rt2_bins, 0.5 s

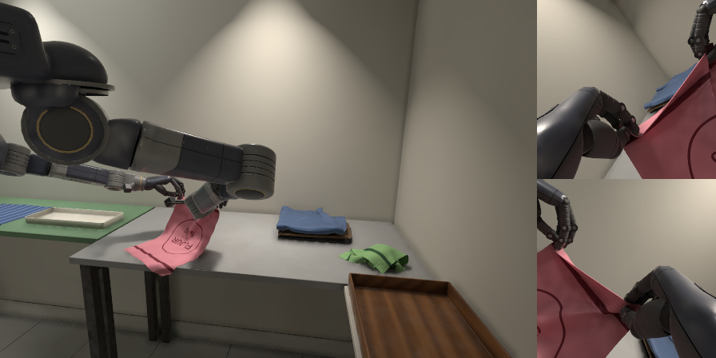R 628 -66 941, 61 27 -74, 68 30 67, 0, tips 14 50 120, 17 59 125, 4 54 124, -13 52 121, -28 54 109. L 678 132 940, 50 -45 -74, -55 50 -67, 0, tips 13 -54 118, 25 -50 123, 4 -59 126, -13 -51 122, -27 -53 109. Base. Camera -200 -678 1259, 88 42 -21, 44 -90 2

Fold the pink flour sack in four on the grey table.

0 131 127 128 128 128 128 255 128 128 128 128 128 128 128 128 128 128 128 128 128 128 128 131 127 128 128 128 128 255 128 128 128 128 128 128 128 128 128 128 128 128 128 128 128 128 128 128
